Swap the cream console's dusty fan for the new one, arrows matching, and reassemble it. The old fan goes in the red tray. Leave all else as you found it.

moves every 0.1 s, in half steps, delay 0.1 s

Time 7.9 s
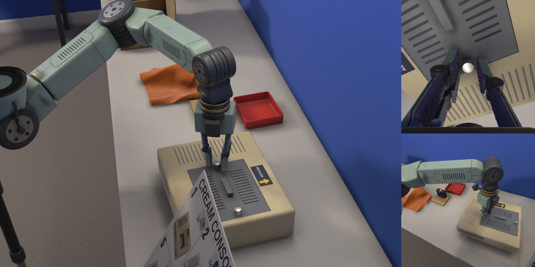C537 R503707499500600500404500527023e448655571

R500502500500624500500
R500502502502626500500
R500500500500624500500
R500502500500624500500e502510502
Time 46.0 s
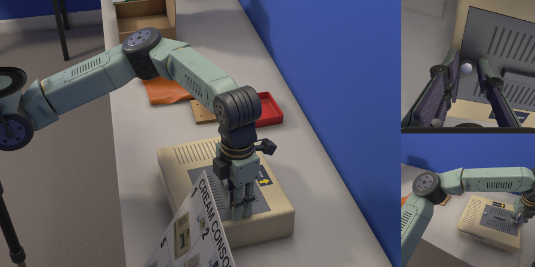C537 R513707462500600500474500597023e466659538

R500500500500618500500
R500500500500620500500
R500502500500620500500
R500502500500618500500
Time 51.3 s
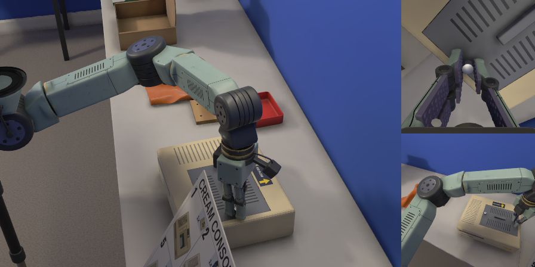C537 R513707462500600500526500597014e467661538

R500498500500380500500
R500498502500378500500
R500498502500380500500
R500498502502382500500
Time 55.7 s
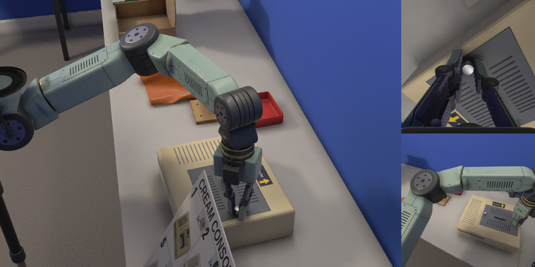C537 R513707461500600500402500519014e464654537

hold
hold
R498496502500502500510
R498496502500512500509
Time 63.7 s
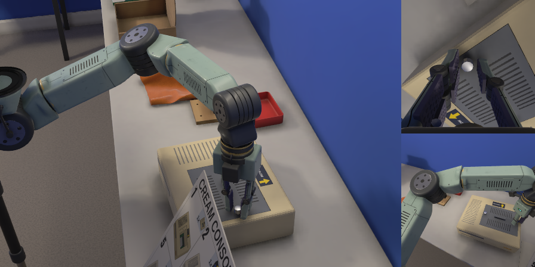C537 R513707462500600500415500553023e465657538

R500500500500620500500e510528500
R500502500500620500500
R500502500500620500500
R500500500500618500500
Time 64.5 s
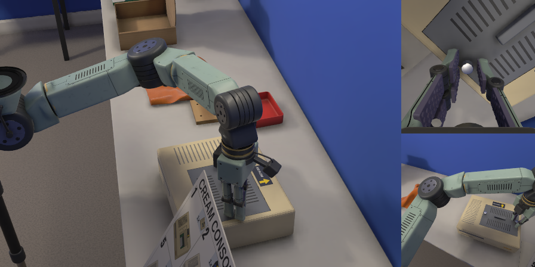C537 R513707462500600500563500578023e468665538

R500500498500620498500e500500500
R500500498500612500485e498490498
R500500500500572500500
R500500500500524500500
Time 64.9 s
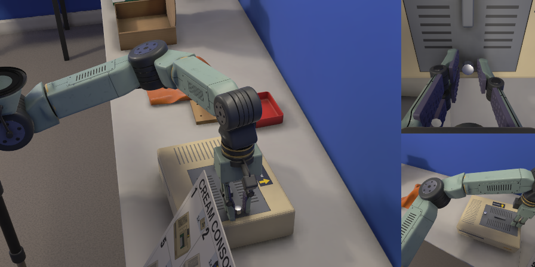C537 R513707462500600500600500509022e468664537

R500500500500460500500
R500498500500410500500
R500498500500386500500
R500496500500380500494
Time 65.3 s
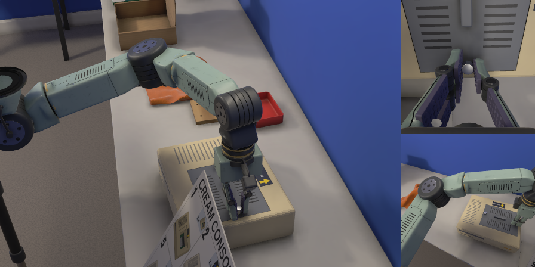C537 R513707462500600500590500544014e467662538

R500496500500380500500
R500496500500380500500
R500496500500378500500
R500496500500382500500
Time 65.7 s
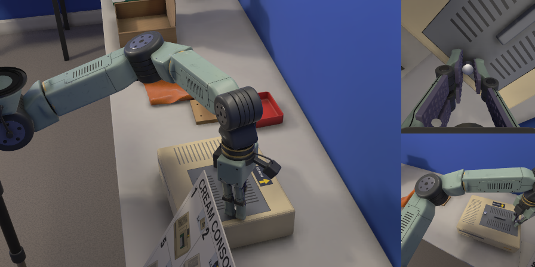C537 R513707462500600500526500596013e466658537

R500496500500382500500
R500496502500380498500
R500498502500378500500e492482501
R498500500500380500500e500500500
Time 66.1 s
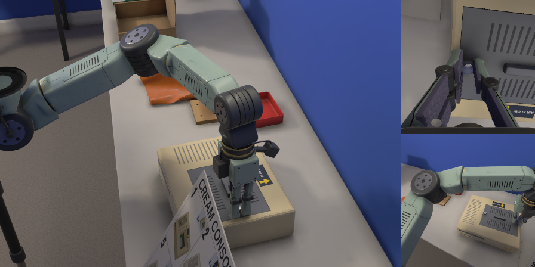C537 R513707462500600500445500583013e464654537

R500500498500382500500
R500500498500388500500e497492496
R500500500500426500500
hold
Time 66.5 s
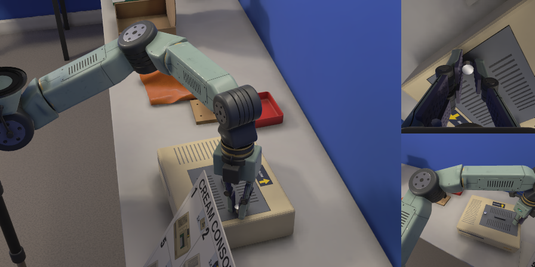C537 R513706462500600500402500518013e464653537

hold
hold
R500502500
R500504500500500500518
hold
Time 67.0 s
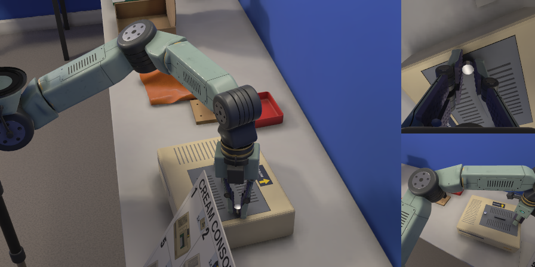C537 R513707462500600500401500513013e464653537

R500504500
hold
hold
hold
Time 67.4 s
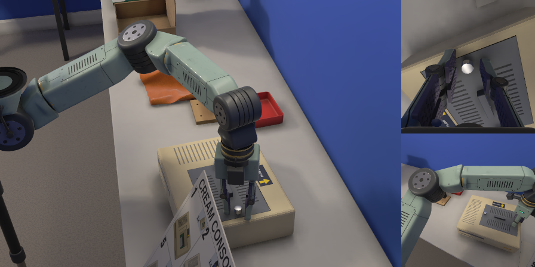C537 R513707462500600500401500513032e464653537

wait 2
R500480500
R500462500500506500500
R497458509500538500500
R495470519500574500500
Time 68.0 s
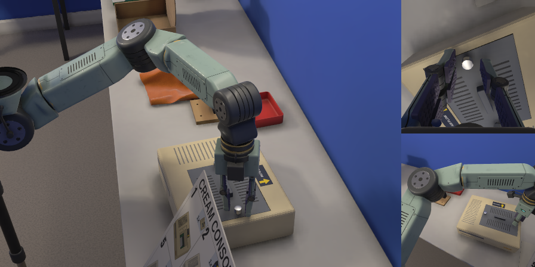C537 R513702462500600500401500517032e463651537

R494482525500602500500
R492494527500614500500
R492500527502618500500
R492502529502620500500
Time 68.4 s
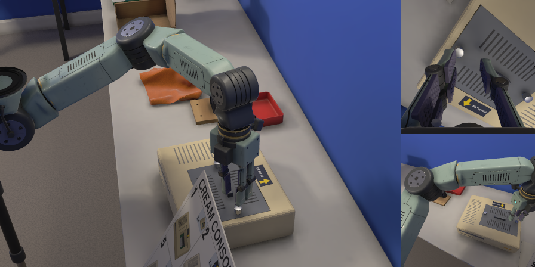C537 R512699467500600500437501578032e463654542

R492500527500622502500
R492502527500622502500
R492500527500624500500
R492500527500620500500
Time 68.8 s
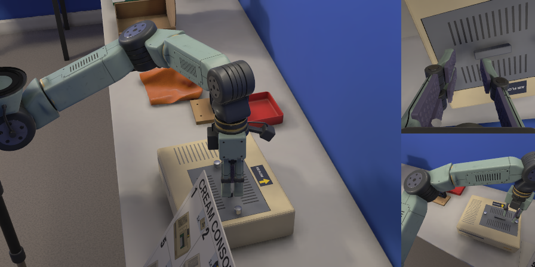C537 R510699473500600500518500598032e463659548

R494500527500620500500
R494500527500616500500e491502524
R493500523500600500500e491498520
R495500519502580500500
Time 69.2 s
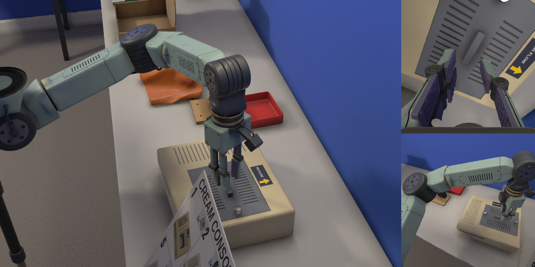C537 R509699479500600500586500552032e461660553

R497502509500544500500
R501500504500516500500
hold
R500500500
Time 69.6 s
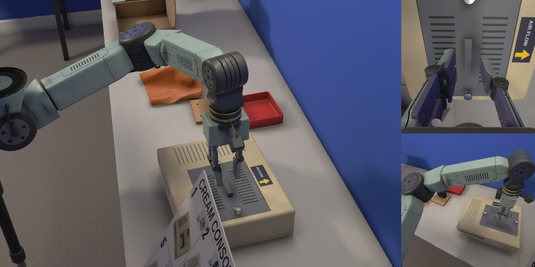C537 R508699480500600500597500526032e461661554

R500504500
R500518500
R498532500
R498538500
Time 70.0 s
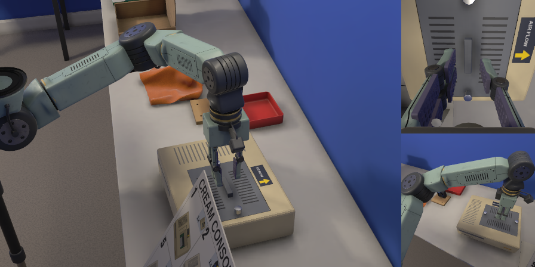C537 R508701480500600500596500526032e461663555

R498532500
R500518500
hold
hold
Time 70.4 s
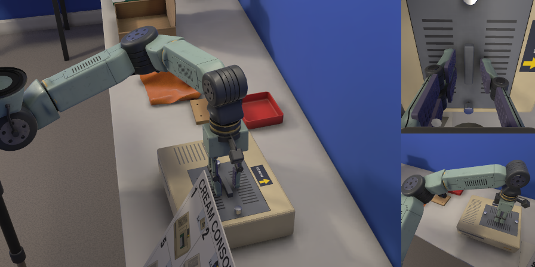C537 R508707480500600500596500526032e462665556

R500500500500500500475
hold
hold
hold
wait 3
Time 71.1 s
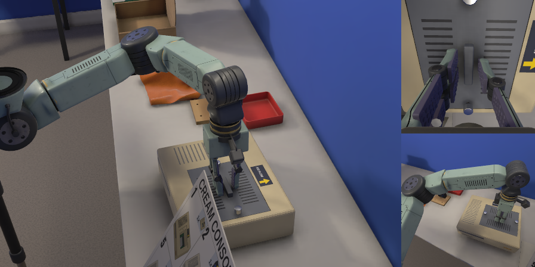C537 R508707480500600500596500526018e462665556

hold
hold
hold
hold
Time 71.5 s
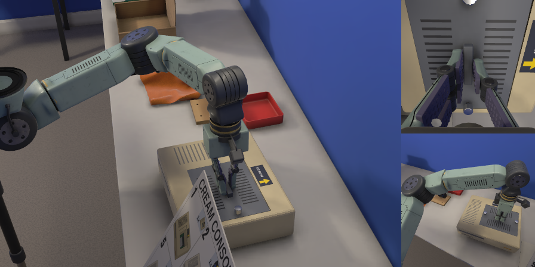C537 R508707480500600500596500526011e462665556

R500496500
R500492500
R500488500
R500488500
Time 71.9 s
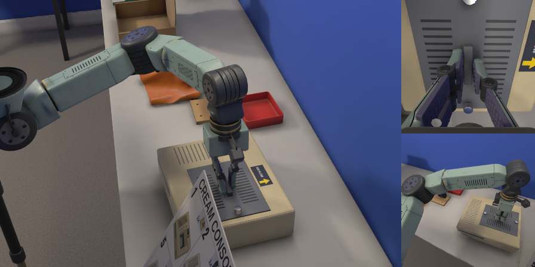C537 R508706481500600500596500526011e462665555

R500480500
R500472500
R500478500
hold
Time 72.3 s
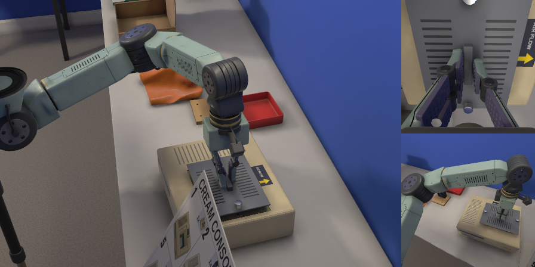C537 R508701481500600500596500526011e461662555

hold
R488496512500508500500
R475494524500516500500
R468494531500520500500e477490538
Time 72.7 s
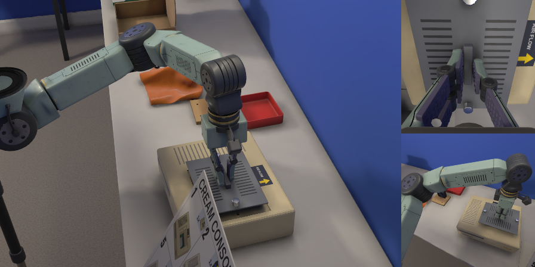C537 R506701483500600500598500521011e460662557

R468498531500522500500e471478539
R469498533500522500500e471484539
R469500533500522502500e475498536
R469500533500522502500
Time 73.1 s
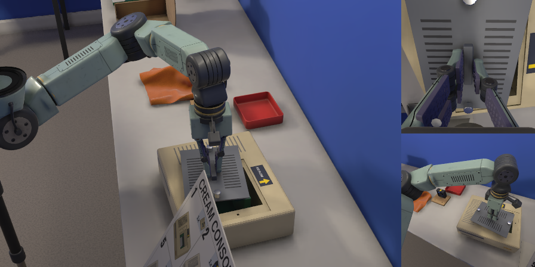C537 R499701490501600500600499505011e454660566

R466500531500522502500
R466498531500520500500
R469498533500520500500
R469498533500520502500e469490533
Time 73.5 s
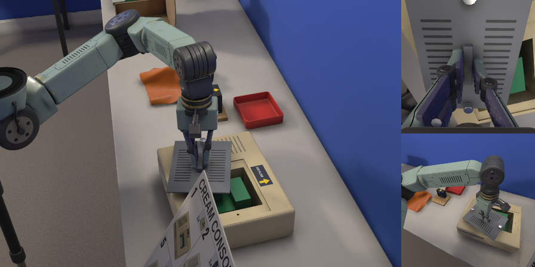C537 R493701496501600500600499490011e449662573

R469500533500522502500e462478532
R466498531500522500500e464486532
R466500531500522500500e470504531
R467500533500522502500
